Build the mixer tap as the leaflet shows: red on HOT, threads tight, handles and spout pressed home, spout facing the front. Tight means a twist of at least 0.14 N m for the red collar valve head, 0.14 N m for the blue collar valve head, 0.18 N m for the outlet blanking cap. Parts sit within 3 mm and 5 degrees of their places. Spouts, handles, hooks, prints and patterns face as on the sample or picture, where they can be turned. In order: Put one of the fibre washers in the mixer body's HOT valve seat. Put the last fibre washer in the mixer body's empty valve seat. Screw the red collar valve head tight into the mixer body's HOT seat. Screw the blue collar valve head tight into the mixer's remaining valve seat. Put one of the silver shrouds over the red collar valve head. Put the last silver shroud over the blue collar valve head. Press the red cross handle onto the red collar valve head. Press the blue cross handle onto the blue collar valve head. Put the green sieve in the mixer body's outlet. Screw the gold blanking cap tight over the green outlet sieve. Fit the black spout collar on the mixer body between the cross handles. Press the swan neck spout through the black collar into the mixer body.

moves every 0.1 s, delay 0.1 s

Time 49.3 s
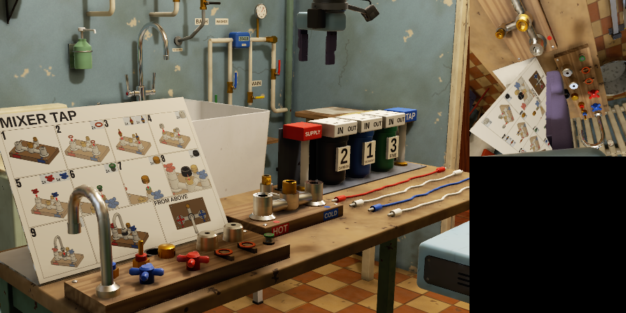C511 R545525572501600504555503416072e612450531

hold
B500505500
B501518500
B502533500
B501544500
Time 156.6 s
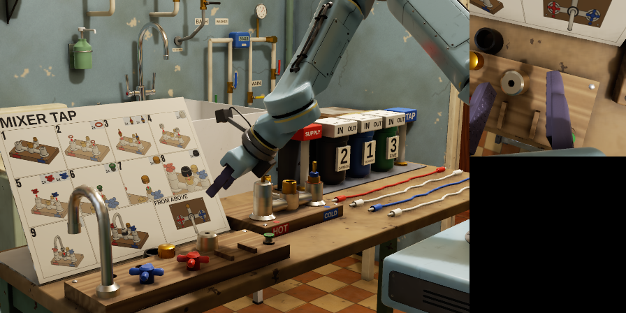C511 R494580542441576525539500592050e569480561

R489529482
R495522491500498500500e484523507
R498511497e494513506
Re499504503
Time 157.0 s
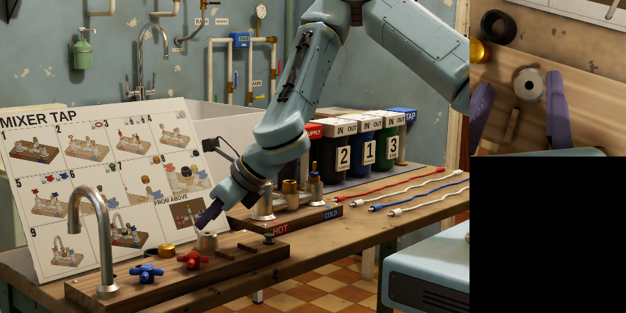C511 R489593533440577522533500594050e556491562

R500500500
hold
hold
hold
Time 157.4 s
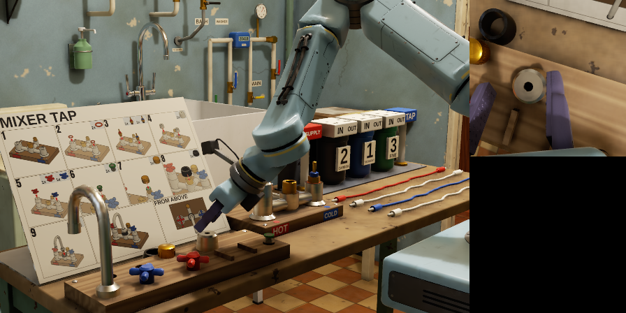C511 R489593533439577522533500594050e556493563

R500504500
R500509500499500500500
R500514499
R500516499
R499514497
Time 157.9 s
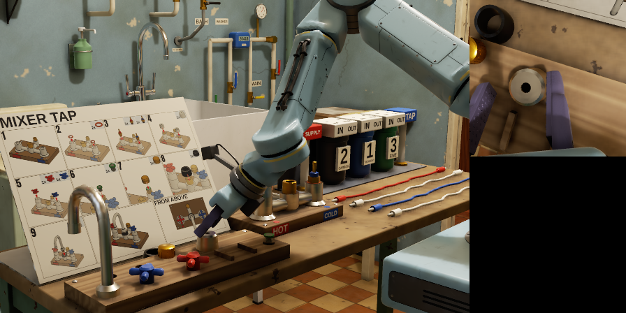C511 R489596533439577521533500594050e554496564

R499510498
hold
R500501500
hold
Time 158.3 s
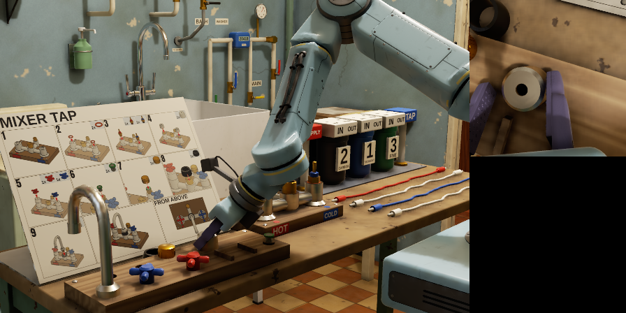C511 R488601532439577521533500594050e552500564

hold
R500500500500500500484
hold
hold
hold
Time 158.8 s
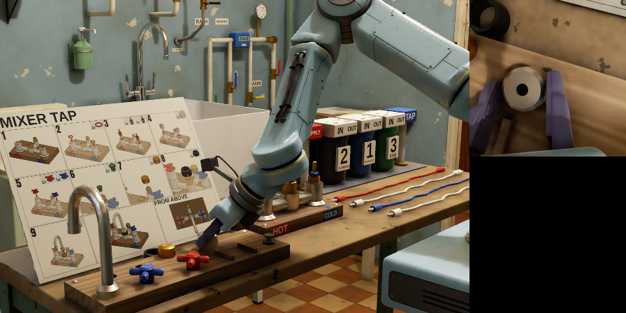C511 R488601532439577521533500594038e552500564

hold
R500500500500500500496
hold
hold
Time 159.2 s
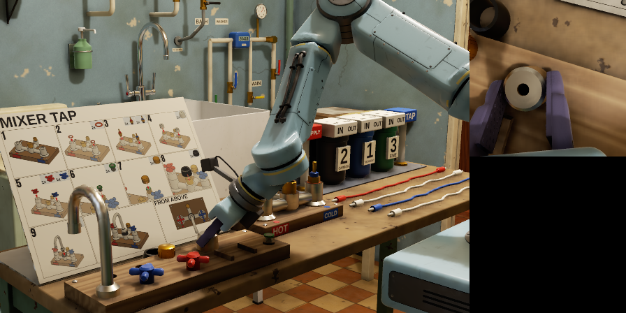C511 R488601532439577521533500594037e552500564

R501491500
R502480502500501500500
R508469510500504500500
R515464519500507500500
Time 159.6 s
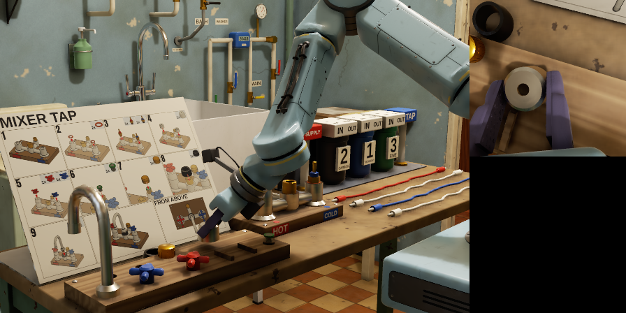C511 R489595533440577522535500594037e554496563

R523463528500510500500e539465499
R528469533500511500500
R532474539500512500500
R533478540500512500500
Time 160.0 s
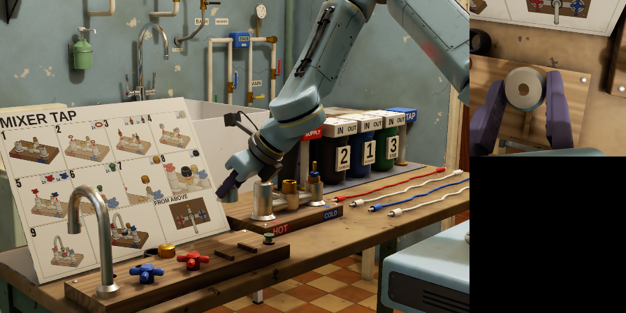C511 R499580546443577530548501588037e569481562

R535481542500513500500
R535484542500514500500e537483498
R536487542500514500500
R535490543500514500500
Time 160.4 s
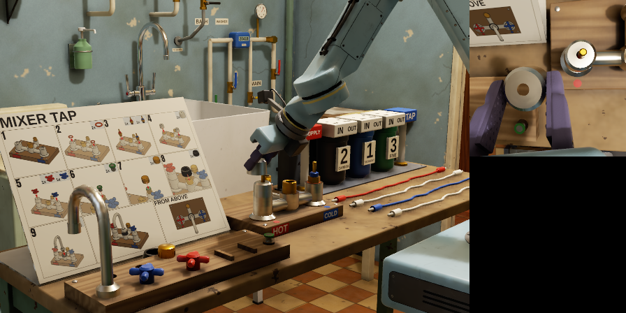C511 R514573564450577541564501577037e587471561

R536492543500514500500
R537494543500514500500
R537497543500513500500e527496501
R536500542500511500500e525500505
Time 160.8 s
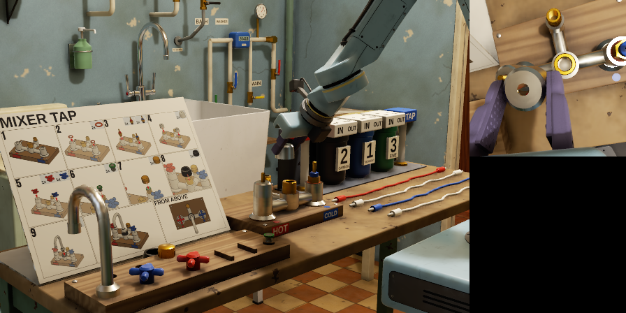C511 R530569582460577550578501562037e600466559

R535505542500510499500e523504509
R531509538500509499500
R523512527500507500500
R514511516501504500500
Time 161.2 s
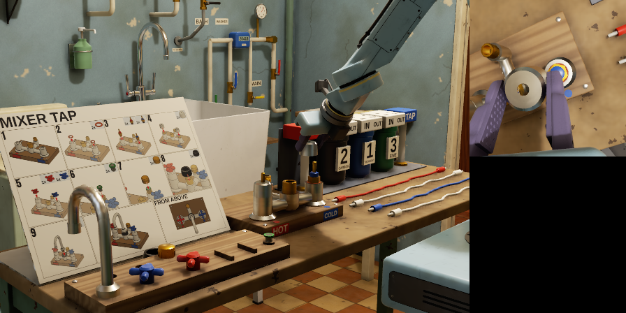C511 R544572599468577555587501550037e610468563

R507508508
R502503503
hold
hold
R499506499500500501500
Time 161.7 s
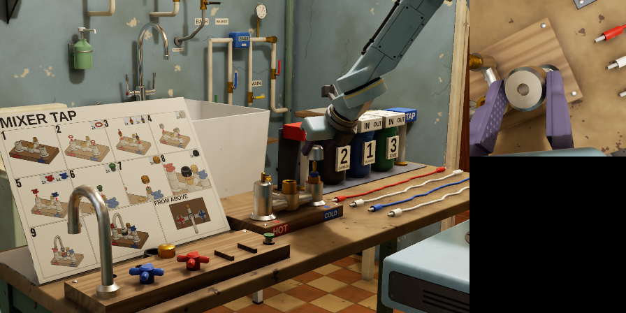C511 R547575602469577556588500548037e612471567

R499512499
R500515500
R500516500
R500517499
